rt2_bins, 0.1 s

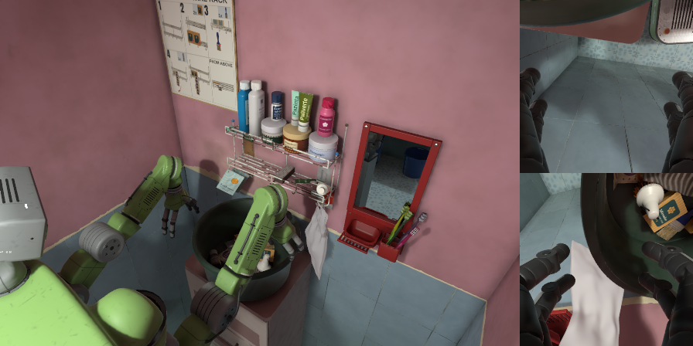R 579 -320 1268, 28 -9 -95, 38 92 2, 71, tips 18 -44 147, 18 43 147, -18 43 147, -18 -44 146. L 595 108 1202, 1 -1 -100, -100 8 -2, 126, tips 18 74 147, 18 -74 147, -18 -74 147, -18 74 147. Base. Camera -98 -542 2055, 75 34 -57, 41 -91 -1

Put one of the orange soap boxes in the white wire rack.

0 132 136 127 122 135 162 110 128 128 128 128 128 128 128 128 128 128 128 128 128 128 128 128 128 128 0 128 128 128 128 128 128 128 128 128 128 128 128 128 128 128
